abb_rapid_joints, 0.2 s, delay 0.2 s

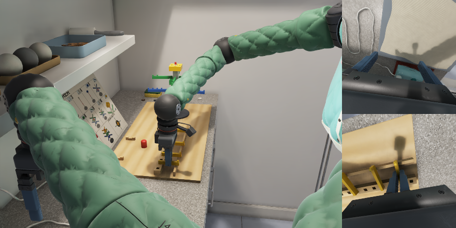R joints 65 47 -90 116 -114 81 -107, 638 -159 44, 0 0 -100, 4 100 0, 7. L joints 70 50 -68 99 78 -98 46, 808 304 244, 0 0 -100, 0 100 0, 110. Torso joints 873. Base. Camera 488 787 642, 13 -91 -40, -99 -14 -2
T_ROB_R: MoveAbsJ [65.4,46.9,-90.0,115.7,-113.6,81.0,-107.3], vmax, fine, tool0;
T_ROB_R: g_MoveTo 6.7;
T_ROB_L: MoveAbsJ [69.6,50.0,-67.7,99.5,77.8,-98.0,46.0], vmax, fine, tool0;
T_ROB_L: g_MoveTo 110.0;
Set_torso [872.8];
Set_base [0.0,0.0,0.0];

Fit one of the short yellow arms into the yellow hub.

T_ROB_R: MoveAbsJ [67.2,48.0,-88.4,117.6,-111.2,83.2,-105.7], vmax, fine, tool0;
T_ROB_R: g_MoveTo 0.0;
Set_base [-0.1,0.0,0.0];
